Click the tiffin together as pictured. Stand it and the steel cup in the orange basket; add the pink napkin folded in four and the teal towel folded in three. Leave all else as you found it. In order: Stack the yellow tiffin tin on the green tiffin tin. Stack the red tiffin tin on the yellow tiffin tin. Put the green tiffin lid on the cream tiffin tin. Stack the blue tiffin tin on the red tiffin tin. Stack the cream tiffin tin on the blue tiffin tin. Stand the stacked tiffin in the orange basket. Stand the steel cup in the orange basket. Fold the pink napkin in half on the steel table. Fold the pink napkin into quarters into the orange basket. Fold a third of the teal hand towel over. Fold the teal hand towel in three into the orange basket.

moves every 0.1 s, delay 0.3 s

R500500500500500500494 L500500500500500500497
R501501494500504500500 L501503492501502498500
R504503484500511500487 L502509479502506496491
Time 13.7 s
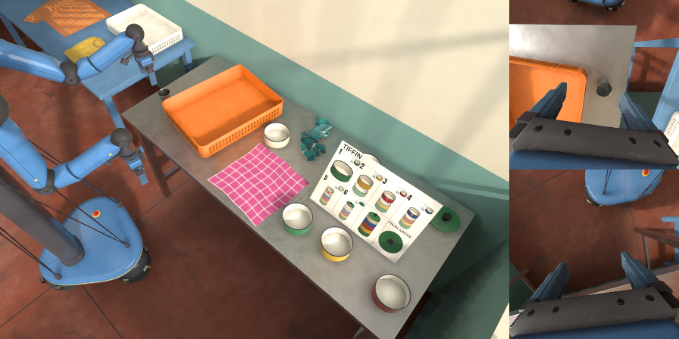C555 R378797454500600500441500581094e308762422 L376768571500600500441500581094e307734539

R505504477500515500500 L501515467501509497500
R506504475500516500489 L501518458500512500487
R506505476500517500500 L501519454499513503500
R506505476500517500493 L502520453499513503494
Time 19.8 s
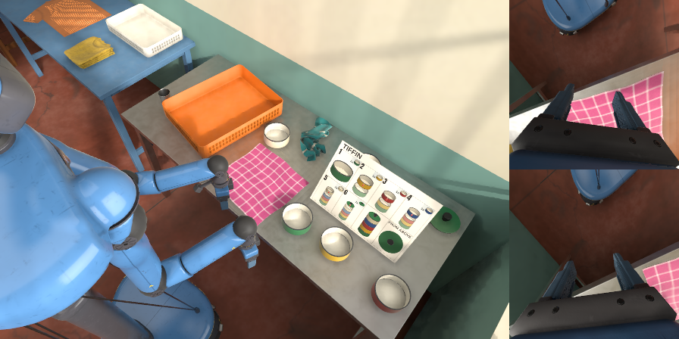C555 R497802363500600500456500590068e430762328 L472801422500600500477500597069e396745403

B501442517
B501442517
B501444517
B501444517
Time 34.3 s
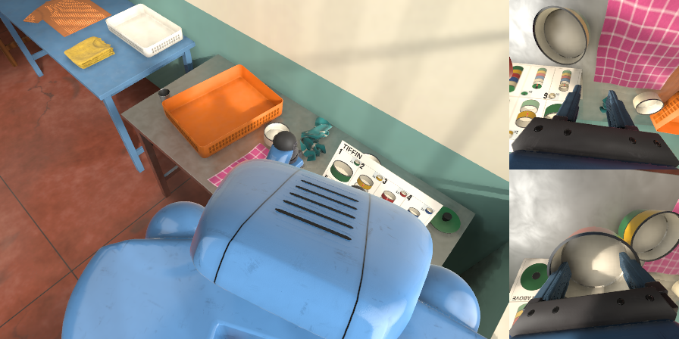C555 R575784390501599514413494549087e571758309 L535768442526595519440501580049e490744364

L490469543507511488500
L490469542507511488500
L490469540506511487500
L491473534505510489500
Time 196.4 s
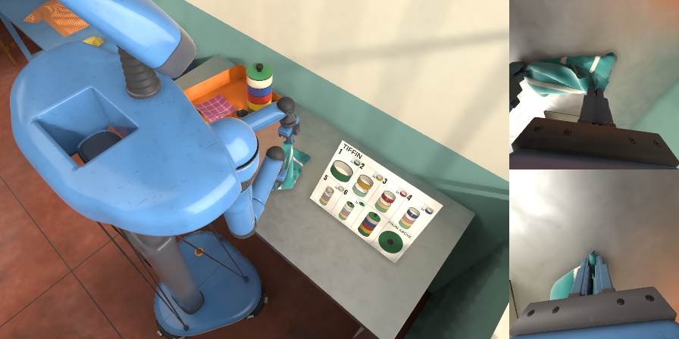C555 R520825454500600500407500536011e488767381 L540794494517598506554486583003e456751464

R500502500500500500494
R500502500499500500494
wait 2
R500502500500500501495
R499502500500500501495
R499502499500500500495
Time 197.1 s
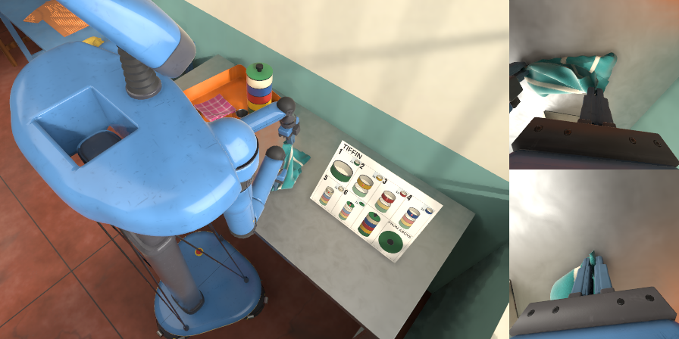C555 R520825454500600499407501536010e488767381 L540794494517598506554486583003e456751465

hold
hold
hold
hold
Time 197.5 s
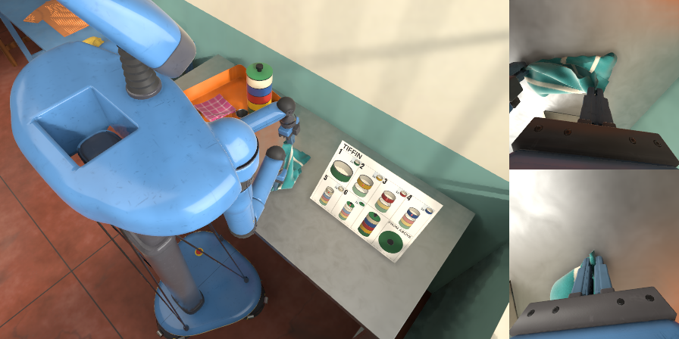C555 R520825454500600500407500536010e488767381 L540794494517598506554486583003e456751465

R500502500
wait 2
R505493502501497499500 L500492506501501500500
R510484504503494498500 L501484512502501499500
R513477506503492497500 L501478515503501498500
R515474507503491497500 L499476516503501498500
R517471509503491496500 L499474518504501498500
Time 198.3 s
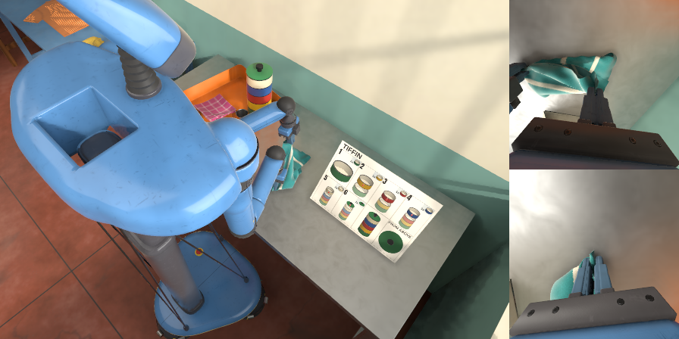C555 R521823455501600501406501533010e488767381 L540792496517598507554485582003e456751465

R518468510504491495500 L499473519504501498500
R519465511504490495500 L499471520504501497500
R521463512503488494500 L499469521505501497500
R522461513503488494500 L499468521505502498500
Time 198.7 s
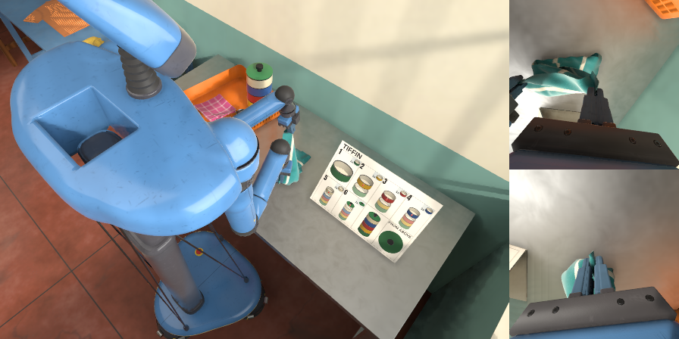C555 R528811459506600507402505520010e490767384 L540781504521597512555479581003e458749468

R523459514504488493500 L499467521505502498500
R524458515504488493500 L499466522505501497500
R524456516503488492500 L498466521505501497500
R525455517503487492500 L498466521506501497500
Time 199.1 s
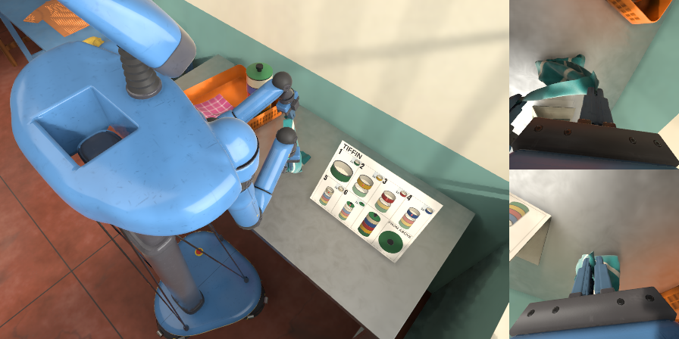C555 R538794464513598514401513503010e495765391 L539767513525595518556471578003e460746472

R525454518504487491500 L498466520506502497500
R525453519505487490500 L499466520506502497500
R525453519505488489500 L499466519506501497500
R525454519504488489500 L499467517506501497500
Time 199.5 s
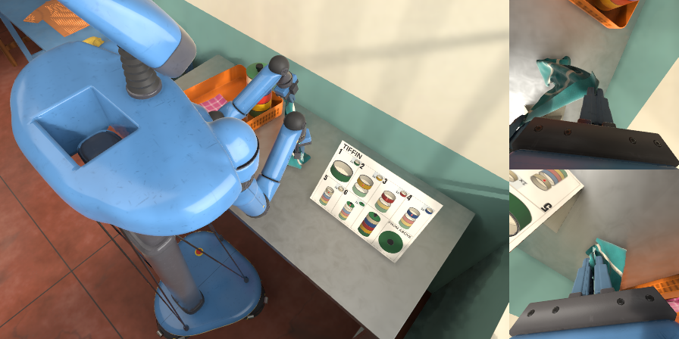C555 R549774471521595523404525485010e503761402 L538752522530592525556462574003e462742477

R524454520503488489500 L499467517506501497500
R523454521502489489500 L498469516506501498500
R523455521501490490500 L499470516506501498500
R522457520500491491500 L500471515506501498500
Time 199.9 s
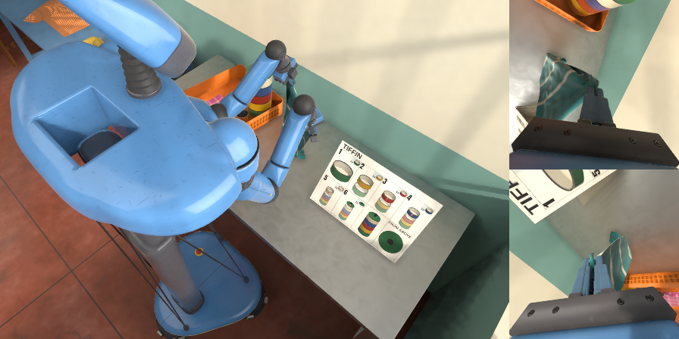C555 R559755479529590533413539471010e509756410 L538739530534589531556454569003e465738480

R521459519500491491500 L499472513505501498500
R520460518499492492500 L499474512505501498500
R518462518498492493500 L499476511505501498500
R516466516498493493500 L500477510505500498500
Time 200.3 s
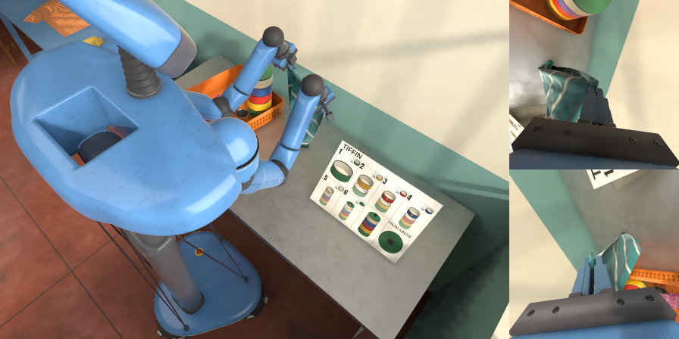C555 R570733490537583541427553457009e519743424 L538724537539584538555446563003e468731485

R515469515499494493500 L500480509505500498500
R514472514500495494500 L500482508504500499500
R512476511500496495500 L499485507503500499500
R508486505500498497500 L499491505
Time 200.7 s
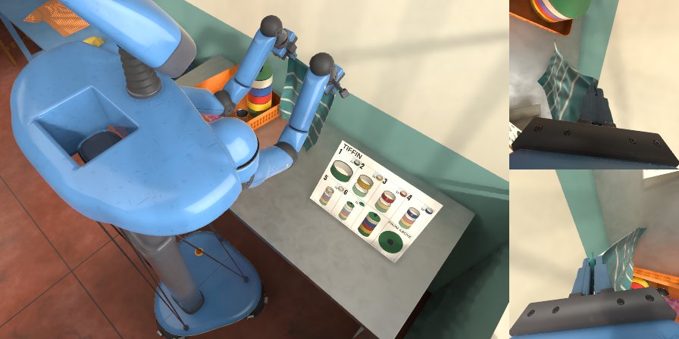C555 R576719497540581544439559448009e525734431 L538715540542580542554441559003e470728487

hold
R501500499 L498501502501499501500
hold
L498501501
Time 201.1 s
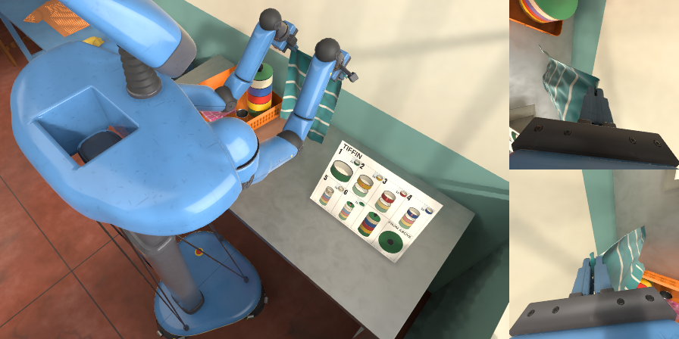C555 R581709503542578547447563443009e528726435 L539708543544578545553437556003e471725489

hold
hold
hold
hold
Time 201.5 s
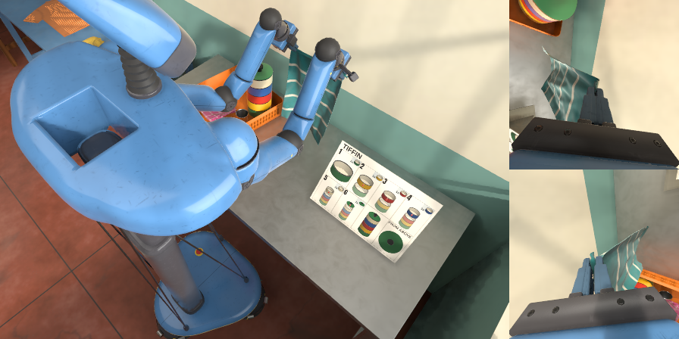C555 R580709503542578547447563443009e528726435 L539708543544578545554437556003e471725489

hold
hold
hold
hold
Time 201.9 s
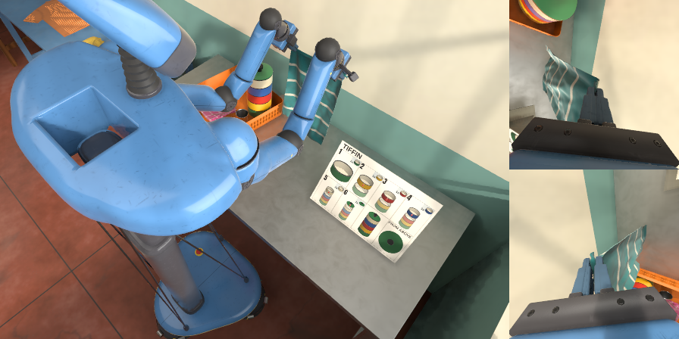C555 R581709503542578547447563443009e528726435 L539708543544578545554437556003e471725489

hold
hold
hold
hold
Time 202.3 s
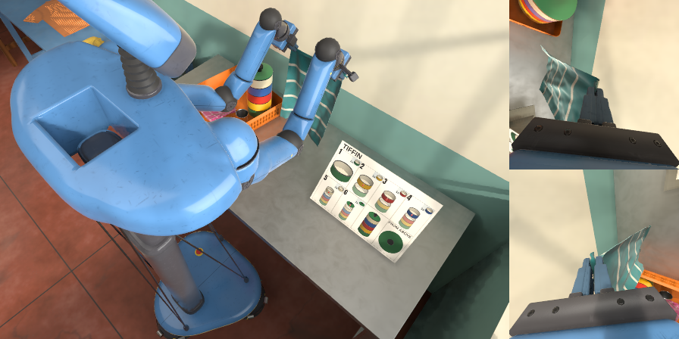C555 R581709503542578547447563443009e528726435 L539708543544578545554437556003e471725489

hold
hold
hold
hold
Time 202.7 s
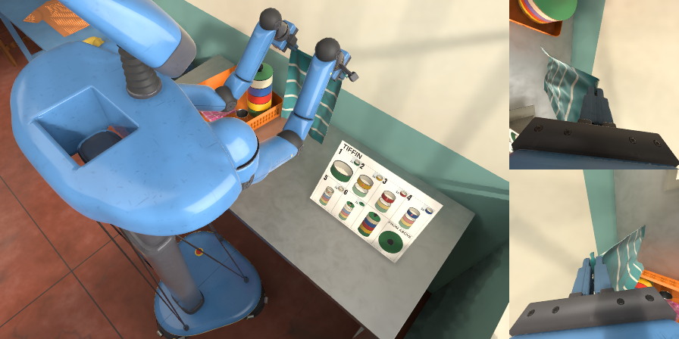C555 R581709503542578547447563443009e528726435 L539708543544578545554437556003e471725489

hold
hold
hold
hold
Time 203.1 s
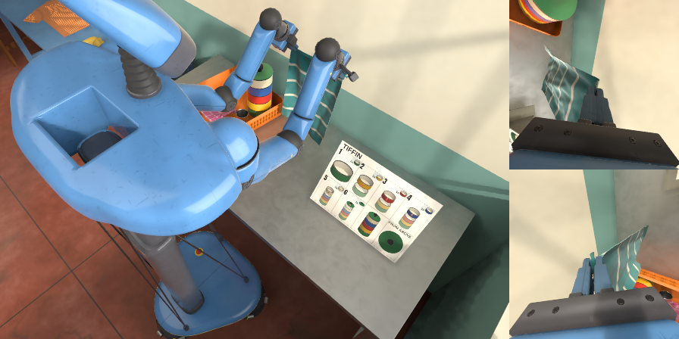C555 R581709503542578547447563443009e528726435 L539708543544578545554437556003e471725489

hold
hold
hold
hold
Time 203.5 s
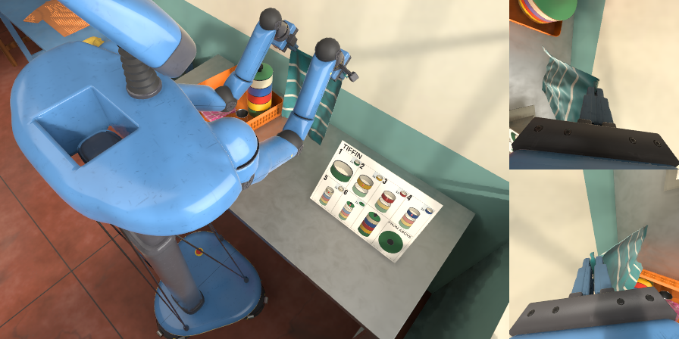C555 R581709503542578547447563443009e528726435 L539708543544578545554437556003e471725489

hold
hold
hold
hold
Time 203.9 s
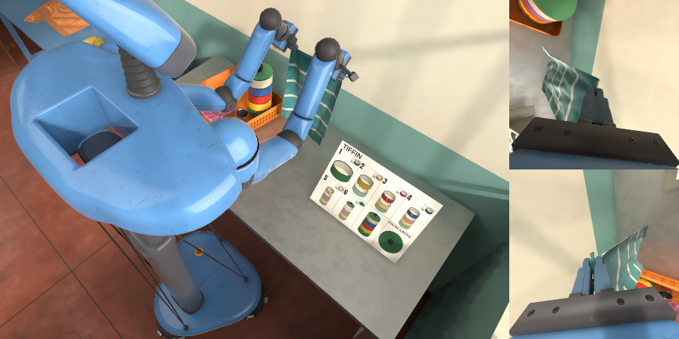C555 R581709503542578547447563443009e528726435 L539708543544578545554437556003e471725489

hold
R501503498 L498503501
R500512497499501500500 L497513500500499502500
R498523496498501501500 L495525498499499503500
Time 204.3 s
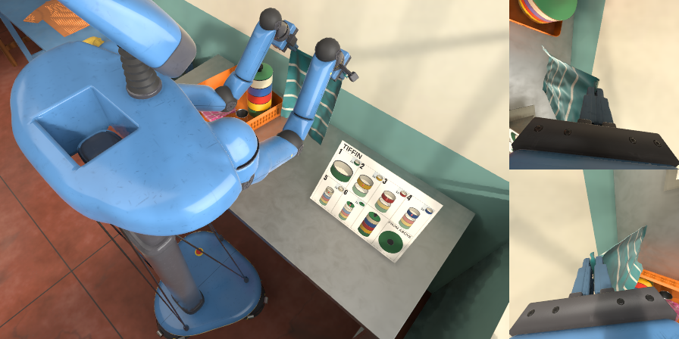C555 R581709503542578547447563443009e528726435 L539708543544578545554437556003e471725489

R496534495497502502500 L493535496498499503500
R493539492497502503500 L490541493498499503500
R489540487497502502500 L486541489498499503500
R485537482498501502500 L482538484498499503500
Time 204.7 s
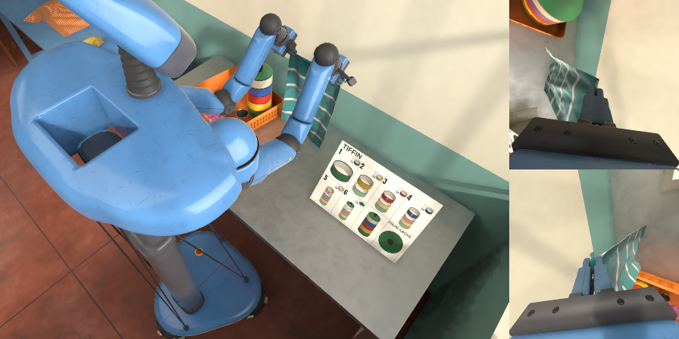C555 R579717502541579544446561442009e525731433 L538717542542580544555439558003e468730487

R481534478498501502500 L479535480
R479532476 L477533478499499502500
R479532475498501501500 L477532477499499503500
R479532475498501502500 L477532477
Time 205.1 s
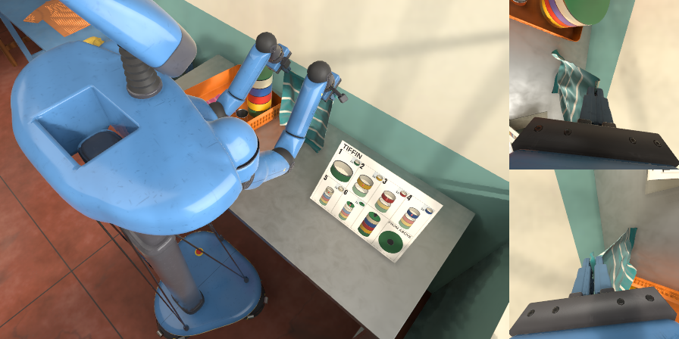C555 R574732497539582542444558441009e521740427 L532732536539582542556443559003e462739483

R479532476 L477532478499499502500
R479533476498501501500 L477533478498499502500
R479532476498501502500 L477532478
R478532475498501502500 L476532477499500502500
